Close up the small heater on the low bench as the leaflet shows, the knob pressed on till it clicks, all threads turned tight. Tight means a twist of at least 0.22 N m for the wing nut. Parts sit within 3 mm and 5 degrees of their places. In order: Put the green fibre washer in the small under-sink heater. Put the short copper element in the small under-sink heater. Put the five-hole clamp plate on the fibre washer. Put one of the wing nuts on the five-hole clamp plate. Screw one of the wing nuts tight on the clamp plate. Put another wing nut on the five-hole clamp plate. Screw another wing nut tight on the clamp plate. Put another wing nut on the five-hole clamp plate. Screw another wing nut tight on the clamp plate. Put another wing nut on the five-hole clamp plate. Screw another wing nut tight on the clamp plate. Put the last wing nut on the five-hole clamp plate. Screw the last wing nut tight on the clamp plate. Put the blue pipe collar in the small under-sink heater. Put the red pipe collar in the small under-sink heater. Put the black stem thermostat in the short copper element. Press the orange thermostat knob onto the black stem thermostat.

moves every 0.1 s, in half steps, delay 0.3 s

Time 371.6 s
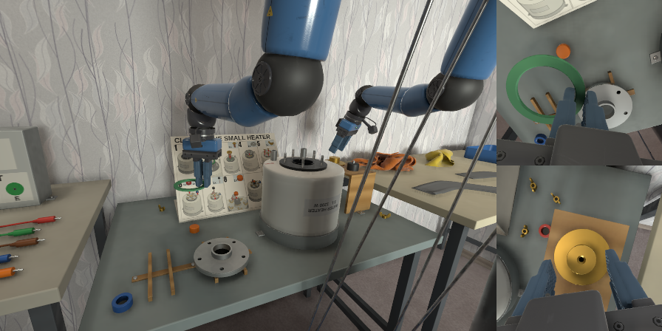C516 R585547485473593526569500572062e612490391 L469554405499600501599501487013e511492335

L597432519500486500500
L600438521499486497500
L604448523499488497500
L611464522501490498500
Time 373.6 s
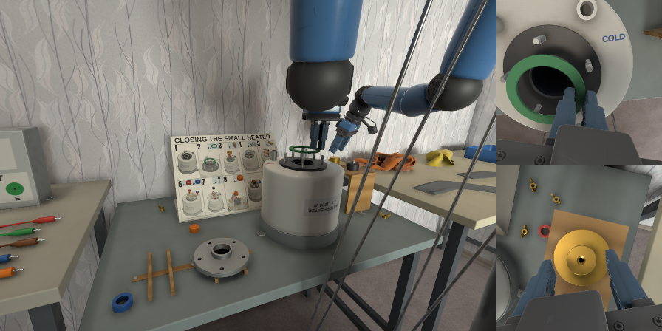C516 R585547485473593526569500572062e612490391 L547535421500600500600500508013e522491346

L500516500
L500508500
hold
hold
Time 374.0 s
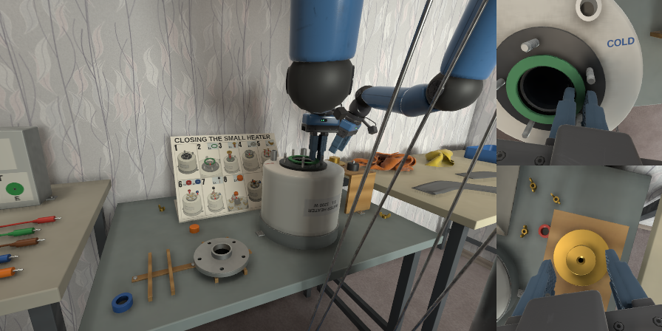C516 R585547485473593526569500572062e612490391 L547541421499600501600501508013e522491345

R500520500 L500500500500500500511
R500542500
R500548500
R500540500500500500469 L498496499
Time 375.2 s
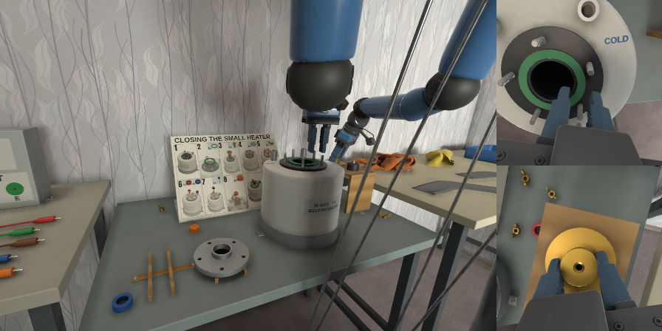C516 R585557486473593526569500572041e612490392 L546534421499600501600501508025e522491346

hold
hold
R500496500
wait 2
R500478500 L481494485500518500540
R500454500 L456488467500540500540
R499432497 L429484450500562500540
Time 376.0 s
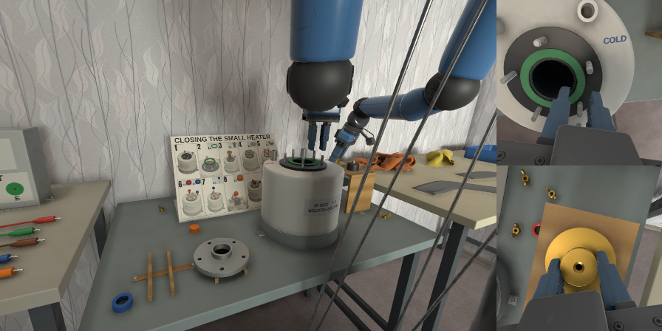C516 R585557486473593526569500572041e612490392 L546533421499600501600501508025e522491346

R498416495 L409484437497580501537
R499406497 L405488432497586501500
R500404500 L405494432497586501500
R500402500 L405508432497582501500
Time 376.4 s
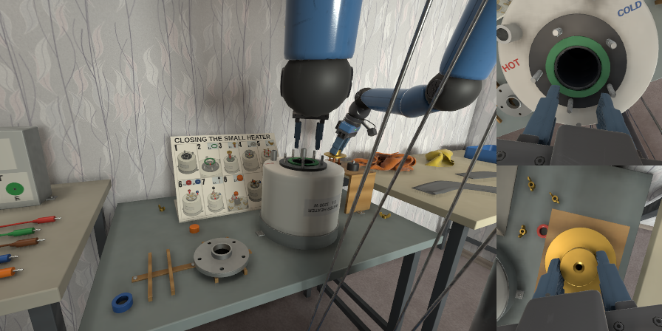C516 R585547486473593526569500572041e612490391 L535531413500600501596501471054e519492339

R497400496 L405524432497576501500
R479408472 L411548438499558502500
R456422442 L421572445499536502500
R441436420 L429592450499518502500
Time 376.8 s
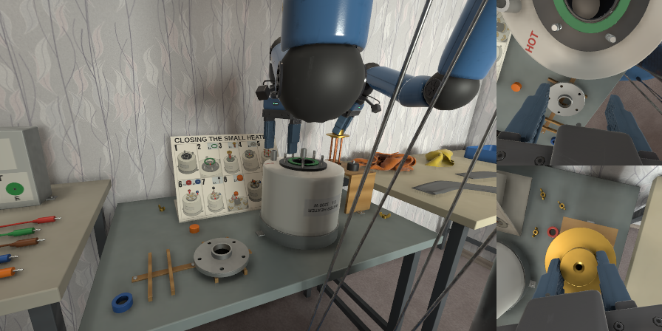C516 R585525485473593526569500572041e612490393 L513531398500600500560499420070e516493323

R432442411 L438602455
R432446408 L442606459
R432450408 L443606462
R432458408 L445604463
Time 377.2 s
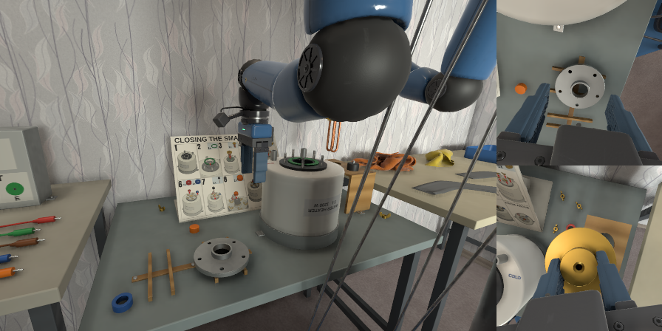C516 R573508469473593526569500572041e610491387 L495551385500600499538499408070e521491310

R428464406 L447600464
R427478403 L460582473
R425492400 L479560484
R427498401 L490532492
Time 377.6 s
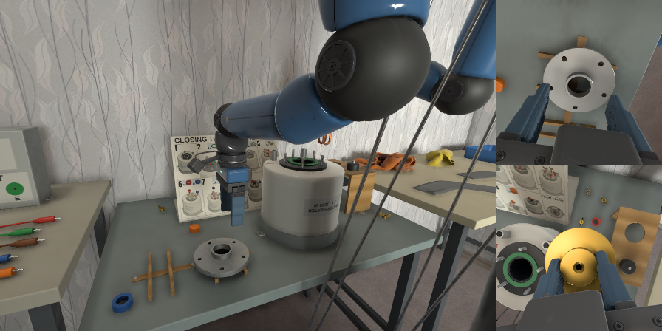C516 R560499452473593526569500572041e608492381 L485571378500600499538499408070e524491312

R431498405 L496510498
R446500423
R461500447
R479500472
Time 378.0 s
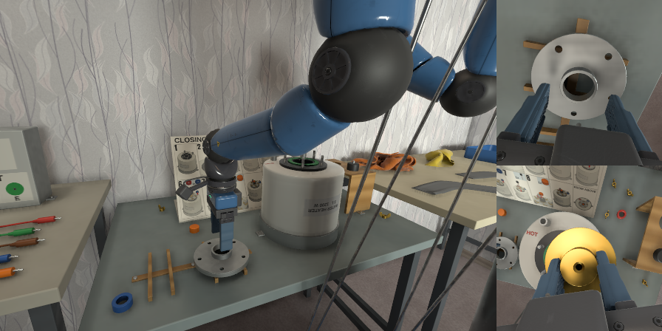C516 R544497430473593526569499572041e608492375 L480582375500600499539499408070e524492316

hold
R499498497
hold
R501498498 L501500498500502500500
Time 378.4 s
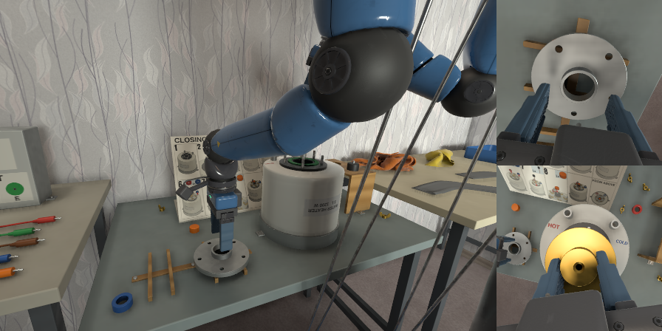C516 R537498420473593526569500572041e607492373 L480582375499600499539499408070e524492316

R500518500
R500544500
R501570498
R503588499
R503596499
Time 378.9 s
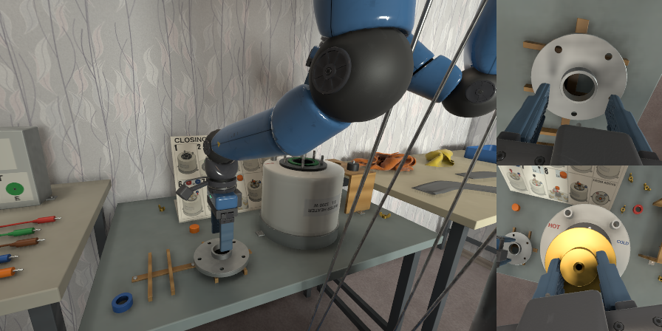C516 R537500420473593526569500572041e608493372 L480582375499600499538499408070e524492316

R501596498
R501580498
R501560498502500501500
R501532498
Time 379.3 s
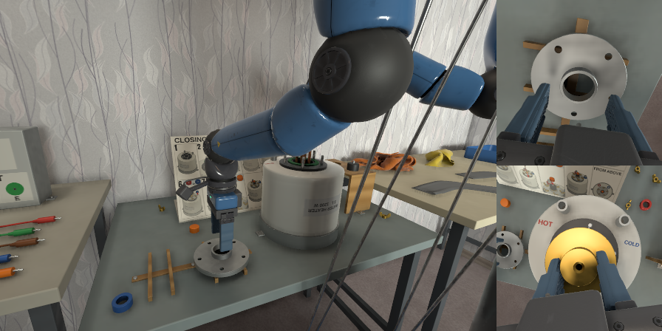C516 R537519420473593526569500572041e617493367 L480582375499600499538499408070e524492316

R501508498
hold
hold
R500508500
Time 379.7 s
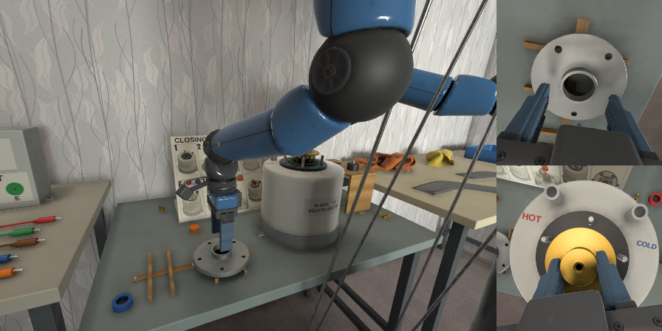C516 R537533420473593526569500572041e621493365 L480582375499600499538499408070e524492316

R500518500
R503520499
R502516501
R500512500
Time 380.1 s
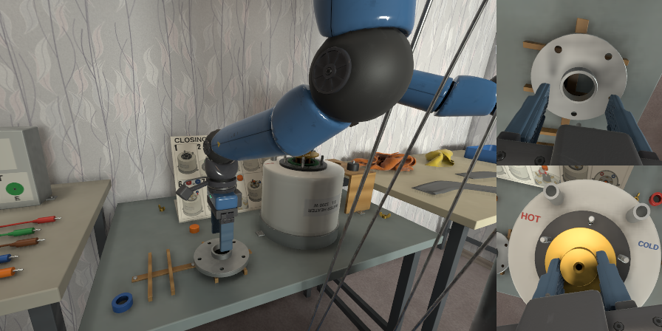C516 R537535420473593526569500572041e621493365 L480582375499600499538499408070e524492316

R501508498
R501504498
hold
hold
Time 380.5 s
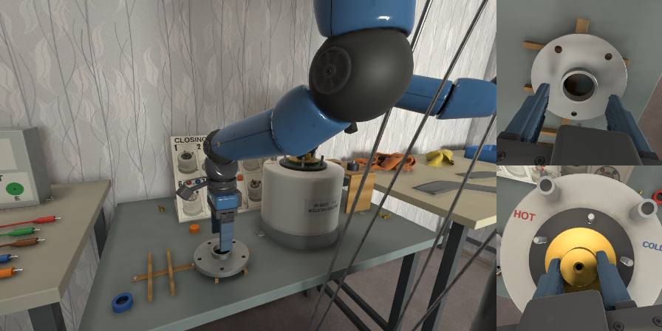C516 R537539420473592526569500572041e622493365 L480582375499600499538499408070e524492316

R500500500499500497519 L500518500
R500498500 L503534499501500498500
R500498500500500500500 L503538499
R500496500 L500534500500500500471
R500484500 L500518500
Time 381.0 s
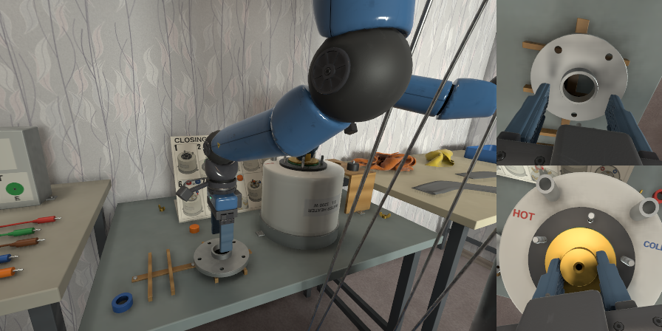C516 R537539420474593526569500572041e621493365 L480585375500600499538499408070e523492317

R500468500 L500504500
R501464498
R501468498
R500480500
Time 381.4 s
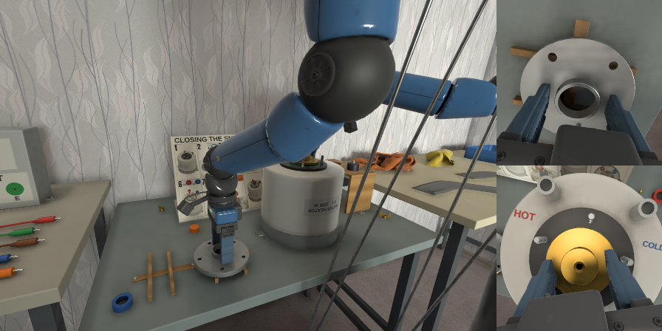C516 R537537420473593526569500572060e621493365 L480591375500600499538499408062e521492319

hold
hold
hold
hold
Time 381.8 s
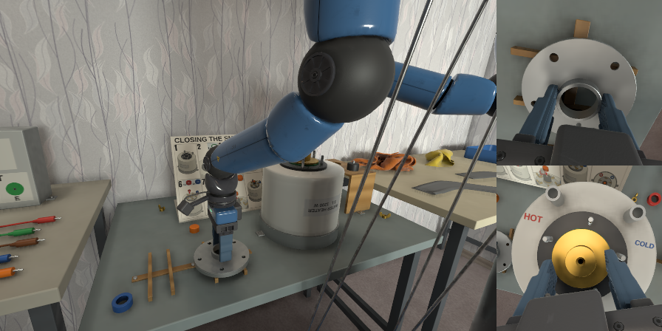C516 R537531420473593526569500572060e620493365 L480591375500600499538499408052e521492319

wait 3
R526494503496488491468 L500476500
R557488508493474480500 L500448500
R588480514487460470500 L500416500
R613480518482450463500 L502390501
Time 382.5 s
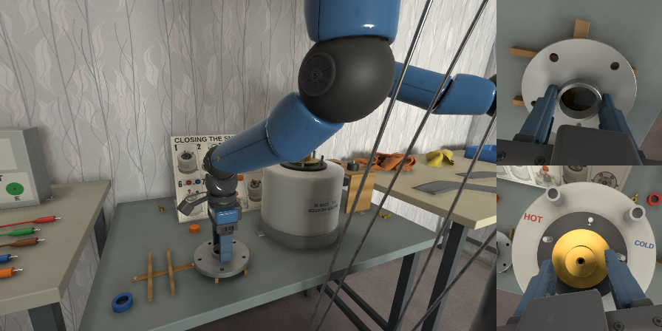C516 R538531420474593525568499573060e620493365 L481590375500600499538499408052e521492319

R624496522480450466500 L502378501
R624522522482458474500 L500378500
R611554522489474483500 L499378502
R596578520496490491500 L501380503500498500500
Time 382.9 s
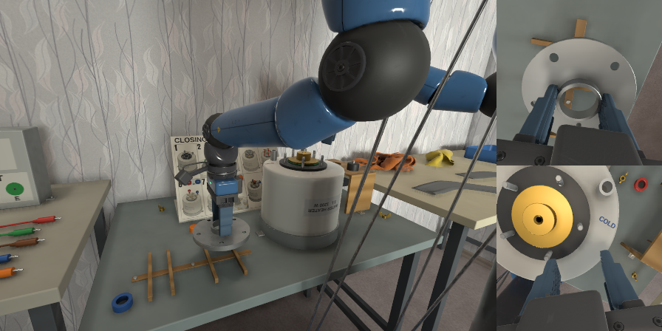C516 R562528425493600506536497593036e618493365 L481567375500600499538499408052e527491312

R587590520 L509382509500492500500
R585594519 L522388519500482500500
R585594519501500498500 L549416540500462500500
R584594521 L574448561500444500500
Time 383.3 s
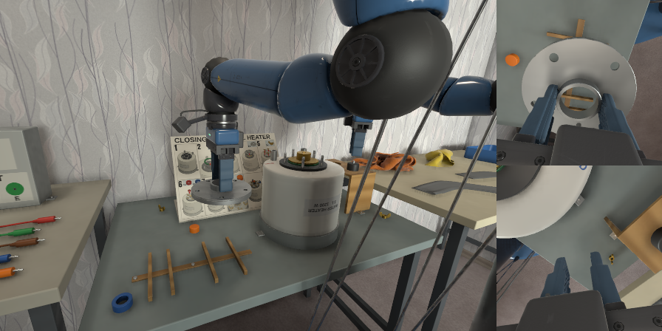C516 R582541429499600500525500597028e620492360 L481543375500600499539499408052e528491310

R582594522 L586474572501434498500
R582592522 L590492577501432498500
R580590521 L592500578501436498500
R576588519 L595500577501442498500
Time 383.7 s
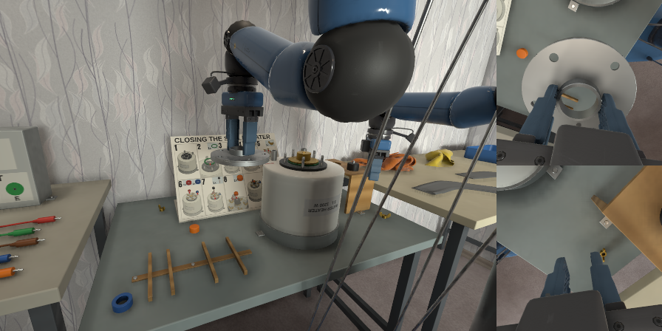C516 R600561433500600499525501597028e618492356 L493528385499600499567500426052e522492313

R556574515 L597500578501456498500
R532554508 L597502578501472498500
R515530501 L595502577501484498500
R504508500 L589502571
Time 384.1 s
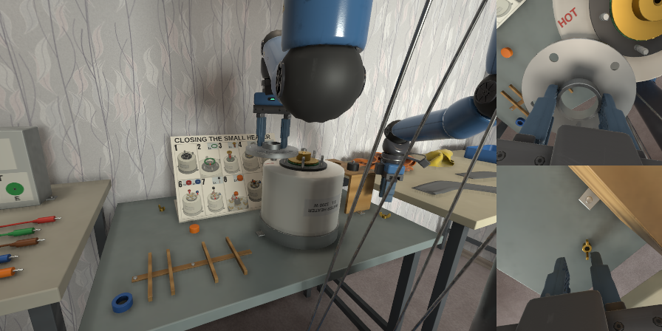C516 R617581437500600499525501597028e615493362 L513528401500600499593500464052e516493324

L567506553
L544512533
L521508516
hold
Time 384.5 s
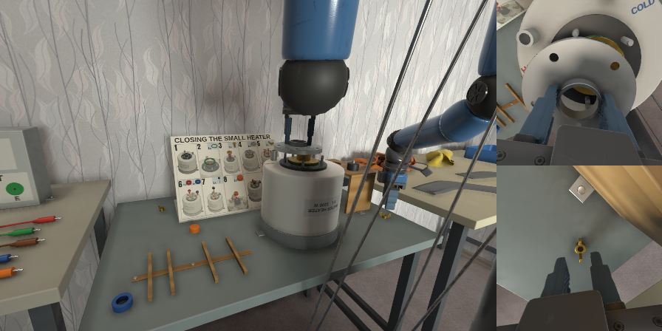C516 R619586438500600500525500597028e615493366 L533529417500600499596500473052e518492340

L500498500
hold
hold
L500500500
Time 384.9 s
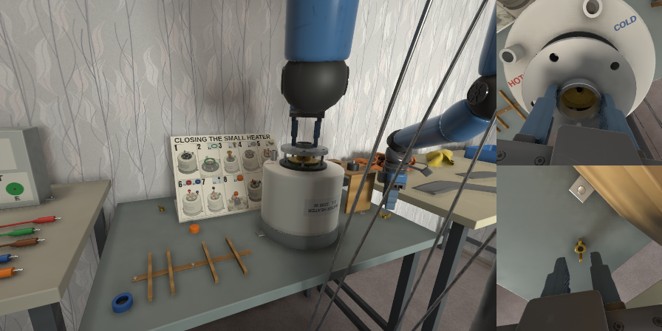C516 R619586438500600500525500597028e615493366 L537531420501600500596499473052e520491345

L500504500
L500508500
L500508500
L501506498
L501506498
